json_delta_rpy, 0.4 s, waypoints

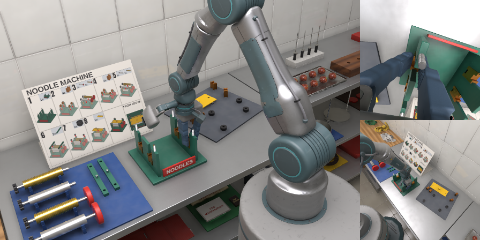R 485 -22 74, 0 0 -100, 21 98 0, 17. Base. Camera -325 705 928, 62 -54 -57, -68 -73 -5

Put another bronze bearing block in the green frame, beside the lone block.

{"arm": {"position": {"x": 0.3, "y": 0.3, "z": -6.3}, "rotation": {"roll": -0.3, "pitch": 0.2, "yaw": 0.0}, "grip": 0.00}, "base": {"forward": -0.2, "left": -0.3, "turn_left": 0.0}}
